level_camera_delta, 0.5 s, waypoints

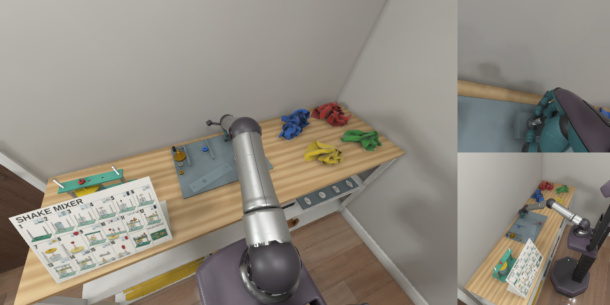R -6 800 829, 0 100 0, 12 0 99, 15, tips 17 26 107, 17 68 108, 6 43 75, -10 40 66, -22 39 59. Base. Camera 833, 0 75 66, 100 0 0

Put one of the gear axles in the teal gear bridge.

R501504499500500500493t500504499i501492500m500500500r500500500l501500499
